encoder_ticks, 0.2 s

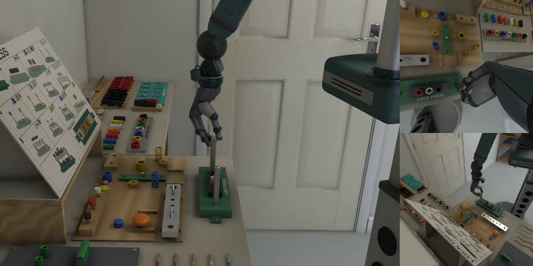R joints -59 49 104 26 31, 267 408 107, -53 -28 -80, 71 38 -60, 7, tips 7 34 123, 25 59 127, 6 52 124. Torso joints 770. Base. Camera -768 759 558, 89 -27 -37, -28 -96 3
1372,2608,3231,2347,2405,7,7,34,123,25,59,127,6,52,124,770,0,0,2048

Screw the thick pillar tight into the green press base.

1367,2613,3227,2350,2409,28,17,25,125,25,70,126,6,70,126,770,0,0,2048
